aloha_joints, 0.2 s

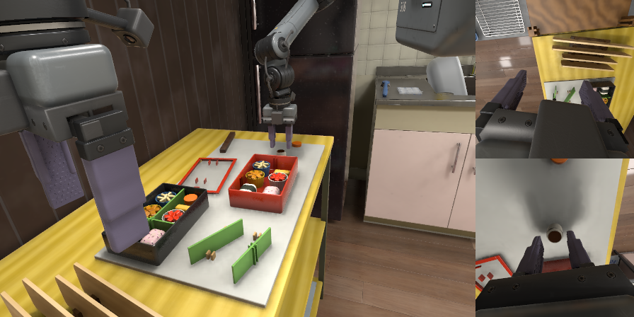R joints 87 59 -121 120 -61 -17 64, 342 -297 916, 0 0 -100, -99 11 0, 41. L joints 142 64 -144 112 -78 17 -165, 419 420 1151, 0 0 -100, 90 -43 0, 94. Torso joints 685. Base. Camera 244 593 1279, 24 -88 -41, -97 -23 -8
[2.475, 1.114, -2.507, 1.954, -1.359, 0.294, -2.888, 1.00, 1.523, 1.024, -2.120, 2.091, -1.058, -0.300, 1.109, 0.44, 0.685, 0.000, 0.000, 0.000]

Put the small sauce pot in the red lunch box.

[2.475, 1.114, -2.508, 1.954, -1.359, 0.294, -2.888, 1.00, 1.498, 0.998, -2.156, 2.050, -0.998, -0.317, 1.084, 0.44, 0.685, 0.000, 0.000, 0.000]
